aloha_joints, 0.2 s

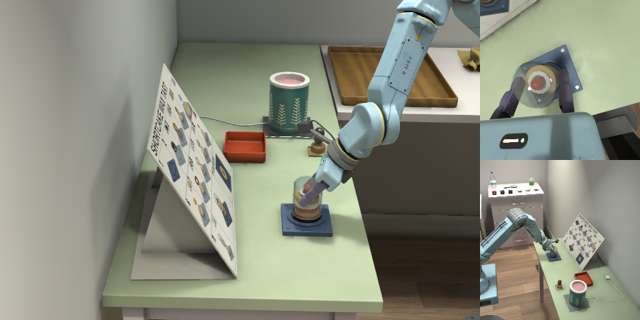R joints -6 44 25 107 93 -42 130, 629 179 70, 59 -13 -79, -21 -98 0, 58. Torso joints 491. Camera 753 1462 782, 1 -89 -46, -100 -2 1
[-0.110, 0.774, 0.438, 1.871, 1.627, -0.733, 2.276, 0.81, 0.491]

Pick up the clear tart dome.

[-0.117, 0.793, 0.431, 1.866, 1.617, -0.737, 2.289, 0.73, 0.490]
